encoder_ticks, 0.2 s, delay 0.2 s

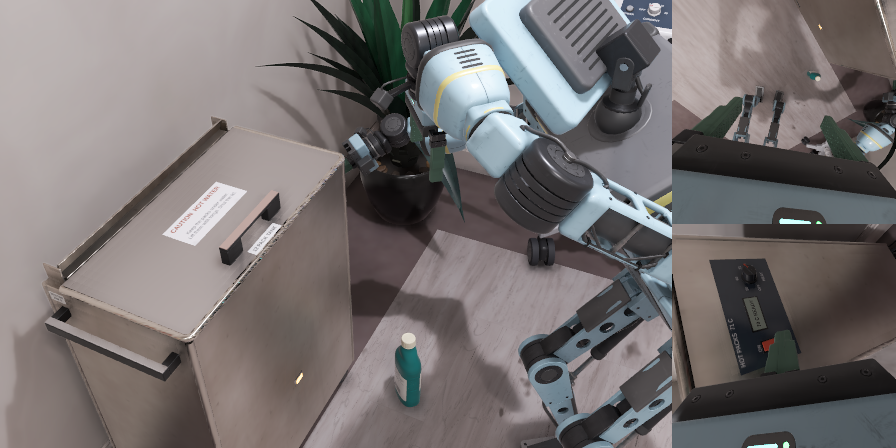R joints 24 44 19 70 103 -41 11, 517 -614 695, 89 17 -43, -39 -23 -89, 0. L joints 153 -2 -85 76 -60 100 -98, 424 -81 1118, 0 0 -100, 0 -100 0, 110. Torso joints 349. Camera 731 914 1858, -11 -75 -65, -98 18 -5
2324,2549,2268,2849,3220,1586,2170,0,3785,2027,1076,2909,1368,3189,929,110,349

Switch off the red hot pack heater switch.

2343,2542,2242,2851,3200,1608,2189,0,3785,2027,1076,2909,1367,3189,929,110,349
